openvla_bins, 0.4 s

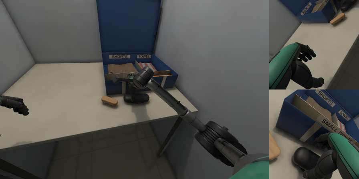R -18 22 576, -11 72 69, -14 -70 70, 79, tips 15 0 124, 21 94 126, 4 94 126, -13 94 122, -27 95 107. L -377 100 302, -8 70 71, -24 68 -70, 62, tips 15 -8 124, 21 -85 126, 4 -86 125, -13 -86 122, -28 -88 109. Base. Head -22 24. Camera 433, 10 -78 -61

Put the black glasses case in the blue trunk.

128 128 128 128 132 131 209 128 128 128 128 128 128 128 128 128 128 128 128 128 128 128 128 128 128 128 128 128 166 128 128 128 128 128 128 128 128 128 128 128 128 128 128 128 128 128 128 128 128
